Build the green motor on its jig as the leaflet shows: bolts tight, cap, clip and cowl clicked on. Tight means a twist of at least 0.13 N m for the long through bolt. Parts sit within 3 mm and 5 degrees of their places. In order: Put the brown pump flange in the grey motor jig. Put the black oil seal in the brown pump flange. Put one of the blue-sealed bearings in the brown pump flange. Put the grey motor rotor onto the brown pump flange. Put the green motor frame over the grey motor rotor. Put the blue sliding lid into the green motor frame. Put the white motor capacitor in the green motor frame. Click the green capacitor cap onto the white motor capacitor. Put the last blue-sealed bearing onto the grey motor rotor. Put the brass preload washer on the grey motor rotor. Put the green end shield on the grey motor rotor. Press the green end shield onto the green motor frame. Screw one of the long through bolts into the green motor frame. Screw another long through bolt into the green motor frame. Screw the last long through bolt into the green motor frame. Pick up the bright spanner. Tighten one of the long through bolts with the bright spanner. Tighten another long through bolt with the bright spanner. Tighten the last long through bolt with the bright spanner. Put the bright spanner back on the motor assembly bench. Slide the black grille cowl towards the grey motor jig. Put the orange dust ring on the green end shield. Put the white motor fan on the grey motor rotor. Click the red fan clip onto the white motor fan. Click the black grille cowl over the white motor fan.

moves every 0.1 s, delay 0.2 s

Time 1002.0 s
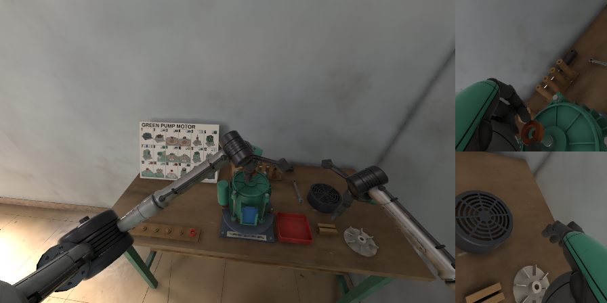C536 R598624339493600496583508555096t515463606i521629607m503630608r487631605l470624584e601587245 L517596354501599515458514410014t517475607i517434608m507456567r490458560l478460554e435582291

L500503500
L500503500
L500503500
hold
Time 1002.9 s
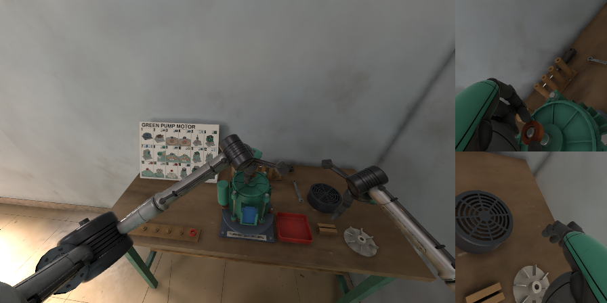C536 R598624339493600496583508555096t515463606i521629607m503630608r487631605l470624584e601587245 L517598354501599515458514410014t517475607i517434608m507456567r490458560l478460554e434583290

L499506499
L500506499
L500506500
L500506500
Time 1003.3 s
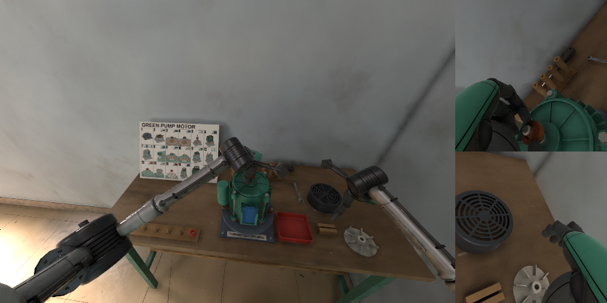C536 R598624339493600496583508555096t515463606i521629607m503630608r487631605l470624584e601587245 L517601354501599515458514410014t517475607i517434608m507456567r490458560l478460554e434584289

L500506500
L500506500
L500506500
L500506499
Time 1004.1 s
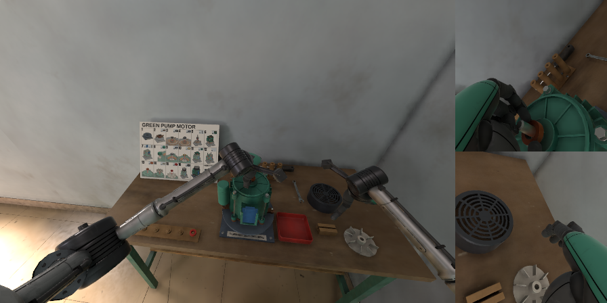C536 R598624339493600496583508555096t515463606i521629607m503630608r487631605l470624584e602587245 L517603354501599515458514410014t517475607i517434608m507456567r490458560l478460554e434584289

hold
hold
L500500500498501496500
L499500500496502492500
L499500500495502490500
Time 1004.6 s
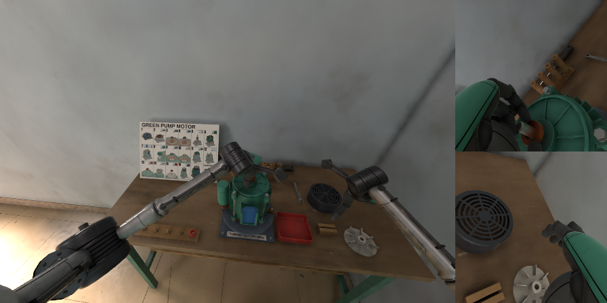C536 R598624339493600496583508555096t515463606i521629607m503630608r487631605l470624584e601587245 L517603354501599515458514410014t517475607i517434608m507456566r490458559l478460554e434584289

L499500500496501491500
L499499501498501494500i501505498
L500500500t500499499i501504499m500500501
Ll501500501
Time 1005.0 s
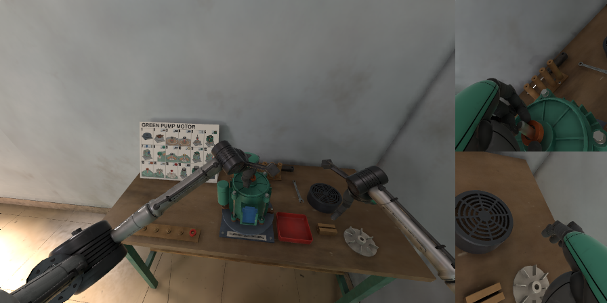C536 R598624339493600496583508555096t515463606i521629607m503630608r487631605l470624584e602587245 L517603354514599509458514410014t516475607i517434608m507456566r490458559l478460554e431586286

Lm500500502r500500501
hold
L500501500
L500503500
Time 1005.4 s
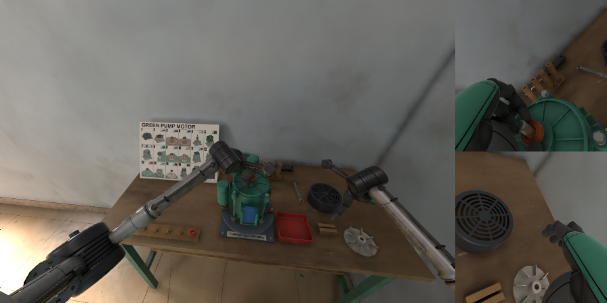C536 R598624339493600496583508555096t515463606i521629607m503630608r487631605l470624584e601587245 L517603354515599509458514411014t516475607i518435608m507456568r490458560l479460554e431586286

L500505500
L500507500
L500498500t500498499i500505498
Lm500500499r500500499
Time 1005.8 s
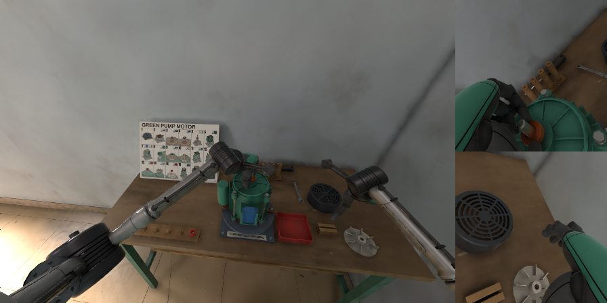C536 R598624339493600496583508555096t515463606i521629607m503630608r487631605l470624584e602587245 L517604354515599509458514411014t517475607i518435608m507456568r490458560l479460554e431587286

Ll500500499
hold
hold
hold
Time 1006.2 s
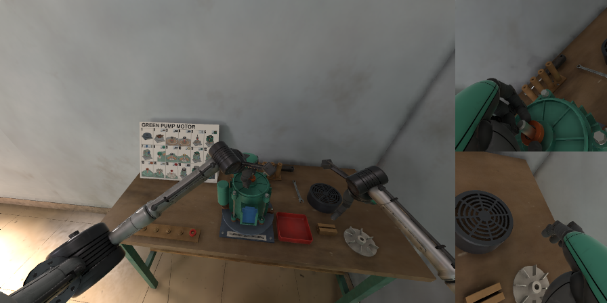C536 R598624339493600496583508555096t515463606i521629607m503630608r487631605l470624584e601587245 L517604354515599509458514411014t517475607i517435608m507456567r490458559l479460554e431586286

L500500499500499501500i501504498
L501501499501499503500l500500501
L501502500502499504500m500500501r499500501
L501504500
L501506499t500498498i501505498r499500500
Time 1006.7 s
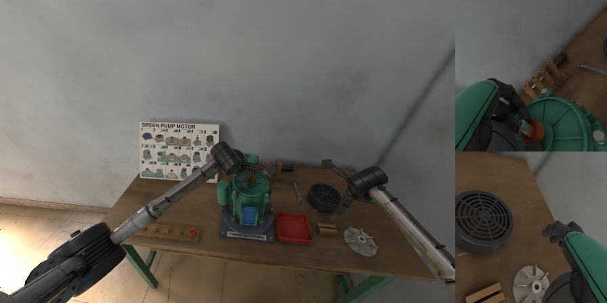C536 R598624339493600496583508555096t515463606i521629607m503630608r487631605l470624584e601587245 L517604354512599510458514410014t517475607i518434608m507456567r490458560l479460554e432586286

L501508499t500497498m500500499r500500499l500499499
L501507499i501506498r500500498l500499498
L500504499t500496498i501506497m500499497r500499497
L500500500l501499498
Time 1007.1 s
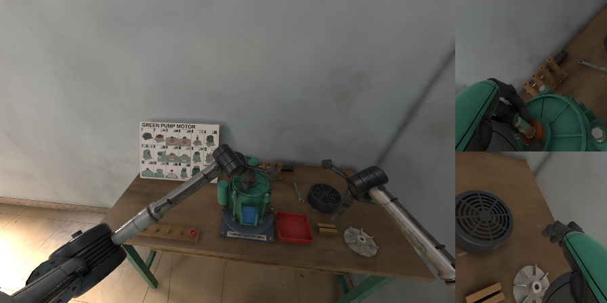C536 R598624339493600496583508555096t515463606i521629607m503630608r487631605l470624584e602587245 L517606354511599511458514410014t517474607i518434608m506456566r490458560l478459554e432587286

Lm500500498r500499498
L501499500m500500498
hold
hold
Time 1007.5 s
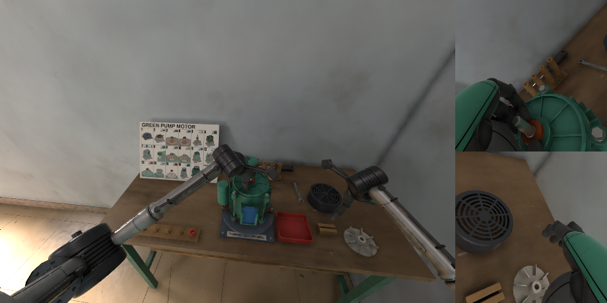C536 R598624339493600496583508555096t515463606i521629607m503630608r487631605l470624584e601587245 L517606354511599510458514410014t517474607i518434608m506455564r490457557l479458552e432587286

hold
Lt499498499
Li500505498
Lt500499499i500502499
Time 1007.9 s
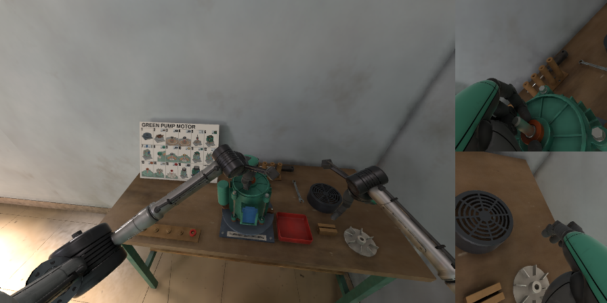C536 R598624339493600496583508555096t515463606i521629607m503630608r487631605l470624584e602587245 L517606354511599510458514410015t517474607i518434608m506455563r490457557l479458552e432587286

L500500499t501500500i500499500
Lt500501500
Lt500503500i500498500
L500499500t499503500i500497500
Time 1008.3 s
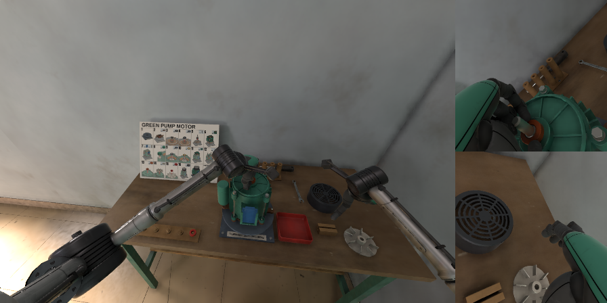C536 R598624339493600496583508555096t515463606i521629607m503630608r487631605l470624584e602587245 L517606354511599510458514410015t517474607i518433608m506455563r490457557l479458552e432587286

Lt499505500i499495500m500500501r500500501
Lt499503500i499495500m500499504r500502503l500502503
Lm500501508r500501503l500501503
Lr500503504l500502506
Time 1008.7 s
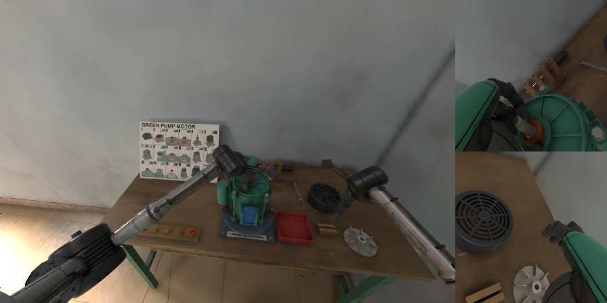C536 R598624339493600496583508555096t515463606i521629607m503630608r487631605l470624584e601587245 L517606354511599510458514410022t516479607i517429608m506455564r490457557l479458552e432587286

Rt500502502i499498503m500493503r500498501 Lm500502509r500503504
Rt500509508i497490509m500461507r500480508l500495506 Lm500501508l501501504
Rt501516513i495482514m501428490r500433502l504459521 Lm500499507r500500502
Rt502519513i495480513m502429467r502420476l508425506
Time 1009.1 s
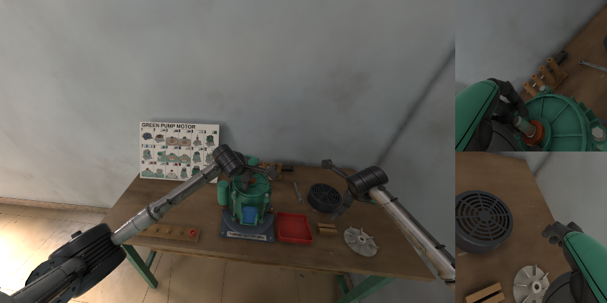C536 R598624339493600496583508555096t515466609i520626611m503616613r487624608l470623586e601587245 L517605354511599511458514410023t516480607i517427608m506457575r490461563l478461558e432587286

Rt500516508m503457461r503440453l508426469 Lm499499503r500499501
Rt499509504l504459458 Lr500499501
Ri500498501l502491471 Lr500499502
Rl500500490
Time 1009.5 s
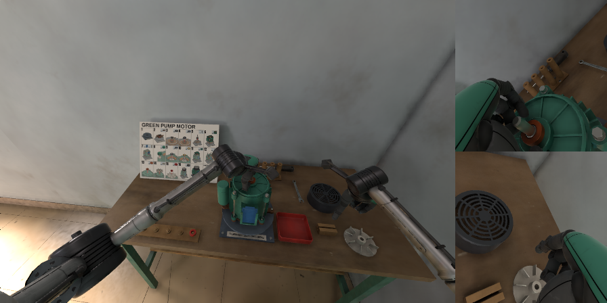C536 R598624339493600496583508555076t516486622i515607623m506545579r490542576l478541578e601587245 L517605354511599511458514410023t516480607i517427608m506456580r490461564l479461559e432587286

Rr500500498l500501496
Rl501500498 Lm500500499
Rl501500499 Lm501500498
Rt500503501i500498501 L500498499m501501498
R504503498500496500500t500508502i500493502 L499487499m501501497
R509506496501490499500t500512501i500489501 L497472499m500501496
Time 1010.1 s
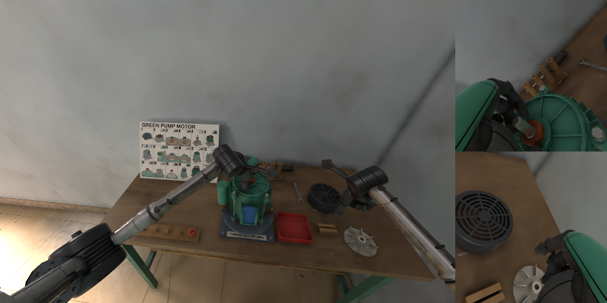C536 R598624339493600496583508555072t515488623i515606624m506543574r490540566l479539560e601587245 L517605354511599511458514410023t516480607i517427608m506456579r490460566l479461559e432587286

R515509493501485499500t500512501i500488501 L490461496m500500496
R517511492502483499500t500509497i500489494 L480460492499499501500
R518511492502482499500t500509492i500488487 L466471488498497502500
R517511493502482499500t500511485i501488483 L455484485497496502500
